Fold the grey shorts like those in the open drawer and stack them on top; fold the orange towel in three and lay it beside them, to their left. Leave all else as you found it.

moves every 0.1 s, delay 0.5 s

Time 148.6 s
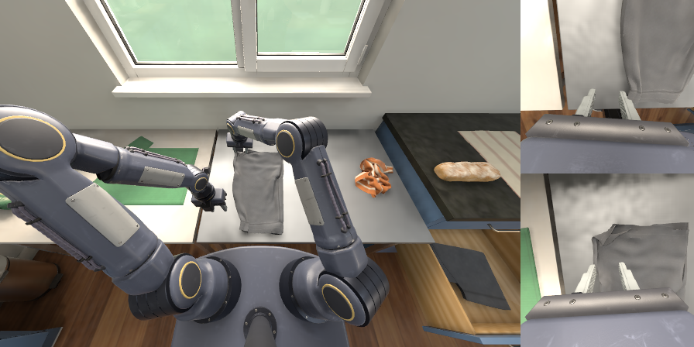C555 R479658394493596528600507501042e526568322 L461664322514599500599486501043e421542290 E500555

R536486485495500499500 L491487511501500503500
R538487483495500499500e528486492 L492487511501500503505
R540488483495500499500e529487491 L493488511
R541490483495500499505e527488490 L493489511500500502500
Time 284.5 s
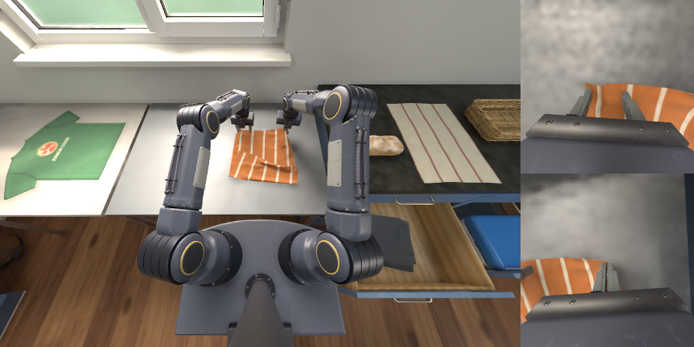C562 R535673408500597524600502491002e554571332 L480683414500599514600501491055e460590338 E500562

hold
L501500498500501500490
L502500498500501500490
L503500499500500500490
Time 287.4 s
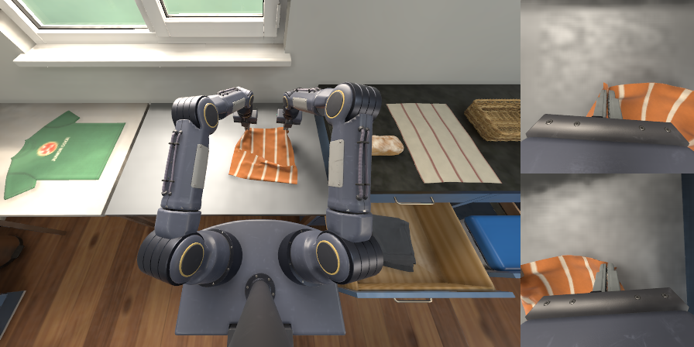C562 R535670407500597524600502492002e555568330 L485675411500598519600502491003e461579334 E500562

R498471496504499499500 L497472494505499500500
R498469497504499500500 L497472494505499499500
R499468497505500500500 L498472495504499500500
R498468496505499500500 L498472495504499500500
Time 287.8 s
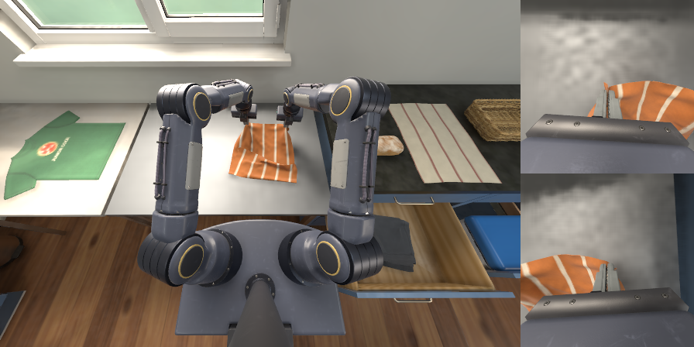C562 R534663406499596527600502493002e555563327 L484662409500596527600502493003e460567329 E500562

R498466496505499500500 L497470495505499500500
R498467496504499499500 L497469495505499500500
R497467497505499499500 L498468495505499500500
R498468497505499500500 L498467496505499499500
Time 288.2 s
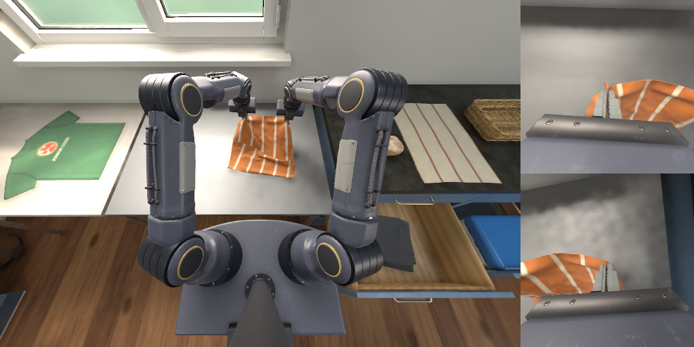C562 R533651405500594533600502495002e556555321 L483650407500594534600502495003e458557322 E500562

R498465497505499500500 L498465496505499499500
R498464497505500499500 L497464495505499500500
R497463497505500499500 L497464495505499500500
R497464497505499500500 L498464495505499500500
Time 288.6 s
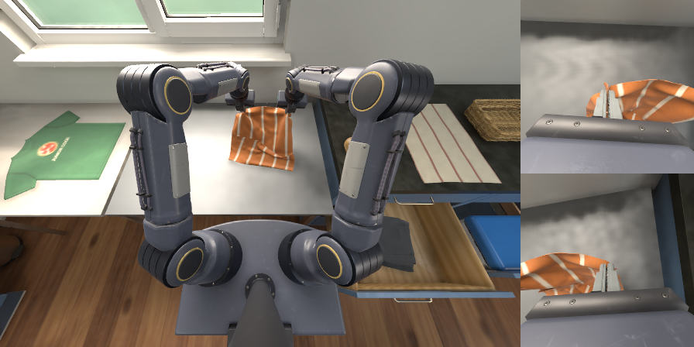C562 R533637403500592540600502496002e556547314 L482637406499592540600502496003e457550316 E500562

R498463498506499500500 L498463496505499500500
R498464498506499500500 L498464496505499500500
R498464499505499499500 L498464497506499499500
R498465499505499499500 L498465498505499499500
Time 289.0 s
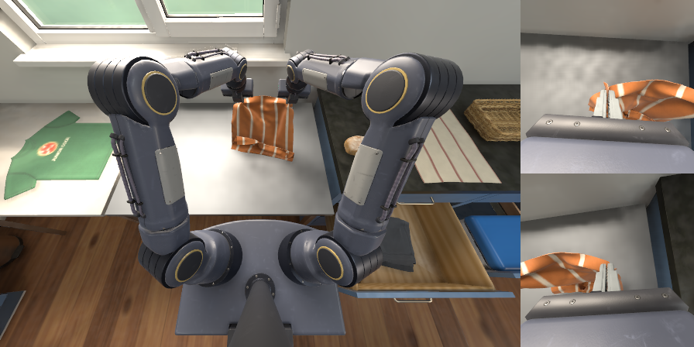C562 R532625403499589546600502497002e557541306 L482625404500589546600502497003e455543308 E500562

R498466499504499500500 L498466498504499500500
R499466499504500500500 L498467498504500500500
R498467500504500500500 L499466498504500500500
R498466500504500500500 L499466498504500500500
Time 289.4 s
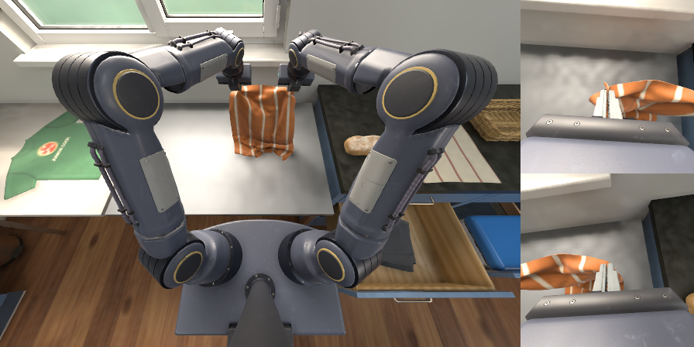C562 R531607402499584554600502499002e559537300 L481607403499585553600502499003e453538301 E500562

R499468499503499499500 L499467498503499500500
R499468499503499499500 L498468499503499499500
R498468500503500500500 L499469499503499499500
R498469500504500500500 L499469499504500500500
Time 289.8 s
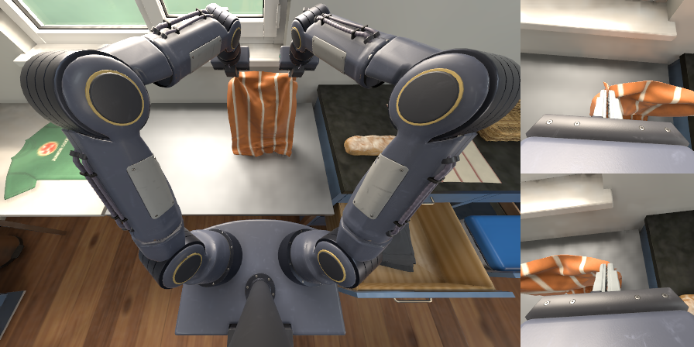C562 R530593402499581559600501500002e559534295 L480593402499581559600501500003e451535295 E500562

R499469499504499500500 L499468499504500500500
R500470499503499500500 L499470499503499500500
R500481499502500500500 L499482499502499500500
hold
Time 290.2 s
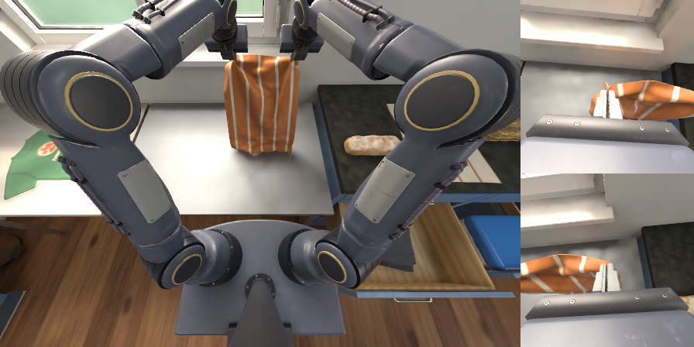C562 R529579402500578563600500500002e560533293 L479579402500578563600500500003e450533292 E500562

hold
hold
hold
hold
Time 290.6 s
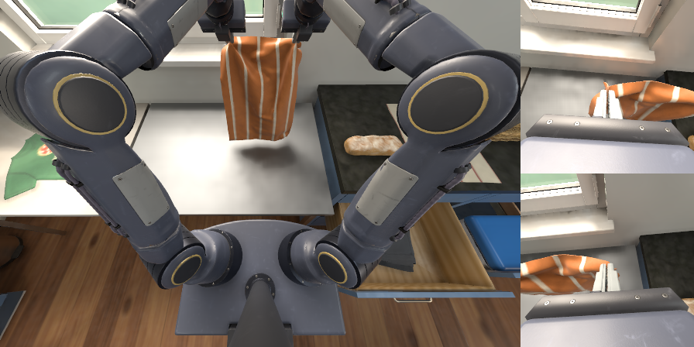C562 R529566403499575566600500501002e559533292 L479566402500575566600500501003e450532291 E500562

hold
hold
hold
hold
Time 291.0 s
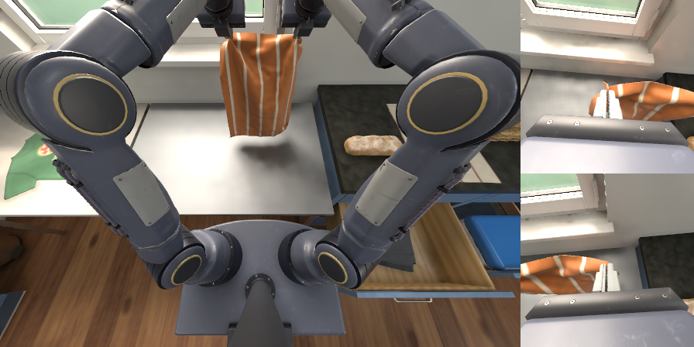C562 R529565403499574567600500501002e559533291 L479565402499574567600500501003e450532291 E500562

hold
hold
hold
hold
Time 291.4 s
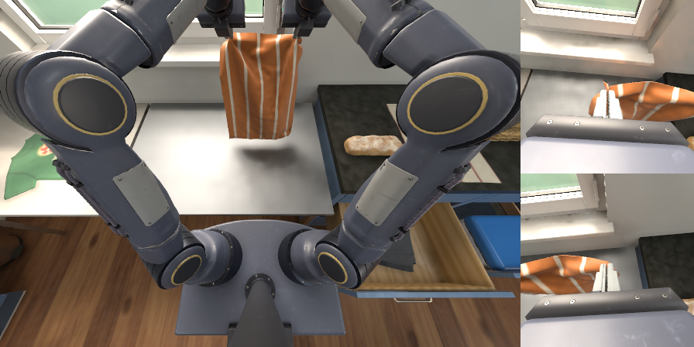C562 R529565403499574567600500501002e559533291 L479565402499574567600500501003e450532291 E500562

hold
hold
hold
hold
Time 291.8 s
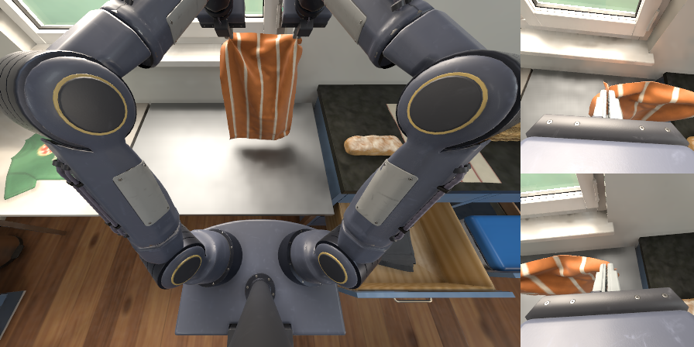C562 R529565403499574567600500501002e559533291 L479565402499574567600500501003e450532291 E500562

hold
hold
hold
hold
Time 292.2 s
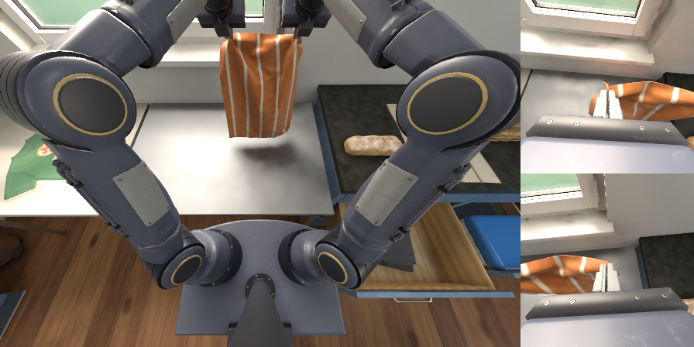C562 R529565403499574567600500501002e559533291 L479565402499574567600500501003e450532291 E500562

hold
hold
hold
hold
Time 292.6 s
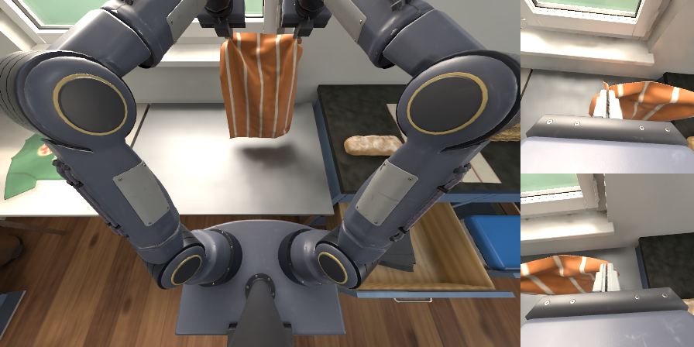C562 R529565403499574567600500501002e559533291 L479565402499574567600500501003e450532291 E500562

hold
hold
hold
hold
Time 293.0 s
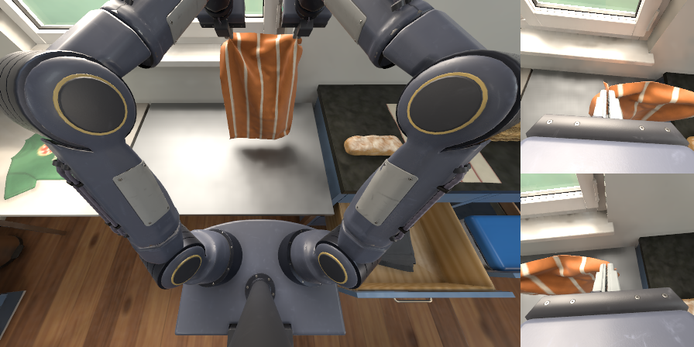C562 R529565403499574567600500501002e559533291 L479565402499574567600500501003e450532291 E500562

hold
hold
hold
hold
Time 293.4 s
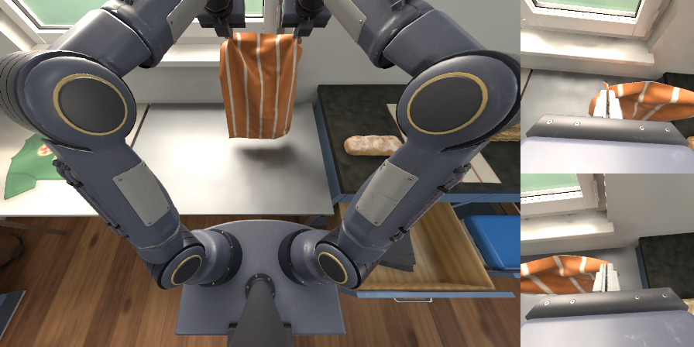C562 R529565403499574567600500501002e559533291 L479565402499574567600500501003e450532291 E500562

hold
hold
hold
hold
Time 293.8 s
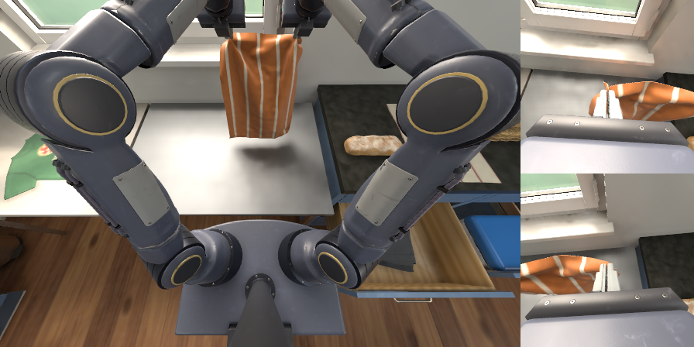C562 R529565403499574567600500501002e559533291 L479565402499574567600500501003e450532291 E500562

R499500513 L500500513
R499501526 L500501526
R500505530 L500504530
R501505523 L500505523
